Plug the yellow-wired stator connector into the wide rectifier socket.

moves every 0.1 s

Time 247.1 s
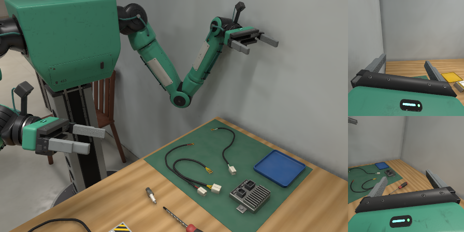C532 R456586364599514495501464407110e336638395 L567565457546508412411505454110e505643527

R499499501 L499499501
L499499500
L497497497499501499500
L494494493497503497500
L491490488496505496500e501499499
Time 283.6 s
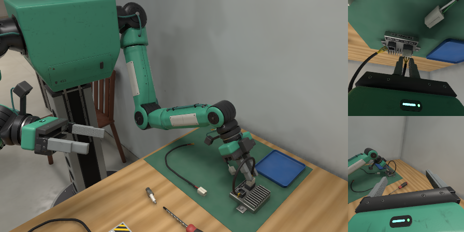C532 R455586364599514495501464407110e336638395 L557646396545575451573501568017e470643481

L500512501
L500515501
L500517501
L500519501
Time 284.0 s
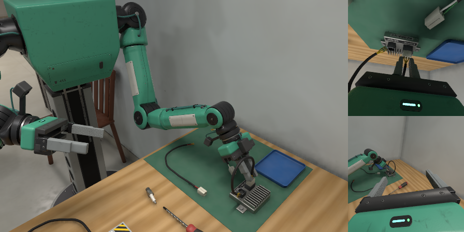C532 R455586364599514495501464407110e336638395 L557647397546573450573501568017e470644482

L500522501
L500523501
L500524501
L500522501
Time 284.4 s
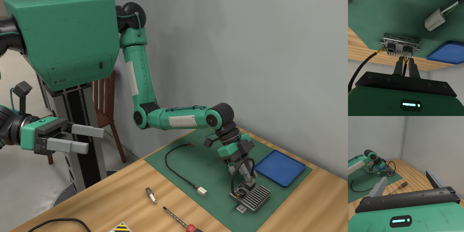C532 R455586364599514495501464407110e336638395 L557648396546573450573501568017e470644483

L500522501
hold
hold
L500517501503500504505
L499510501
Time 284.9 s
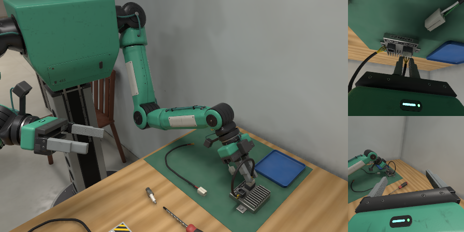C532 R455586364599514495501464407110e336638395 L557648396546573450573501568019e470644482

L497499504
L494485508502500502508
L488470515
L481462521500500500522
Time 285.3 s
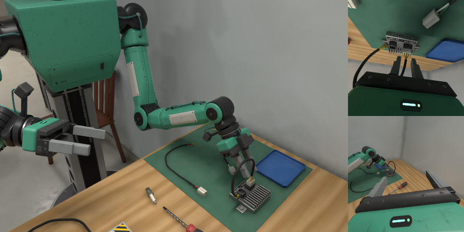C532 R456586364599514495501464407110e336638395 L554642399544575451573501568028e469644482

L478463524
L480464524e501502504
L485472519e511502509
L490482513e510501507
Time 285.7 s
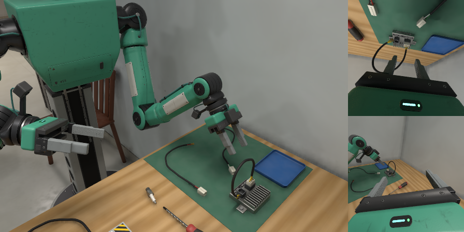C532 R455586364599514495501464407110e336638395 L546627409544575451573501568050e469645484

L495491507
hold
hold
L500500502
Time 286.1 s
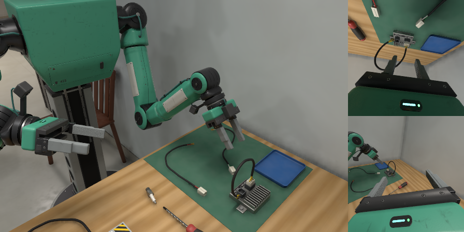C532 R456586364599514495501464407110e336638395 L544625410544575451573501568050e470645485

hold
hold
hold
hold
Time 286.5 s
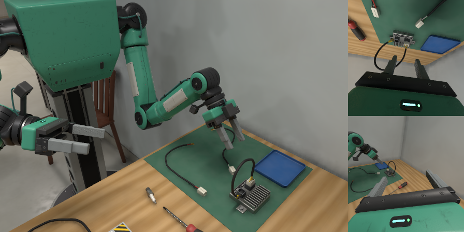C532 R456586364599514495501464407110e336638395 L544625410544575451573501568050e470645485

hold
hold
hold
hold
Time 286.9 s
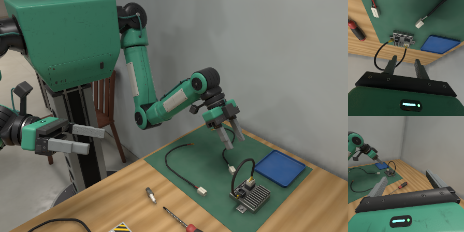C532 R456586364599514495501464407110e336638395 L544625410544575451573501568050e470645485

done
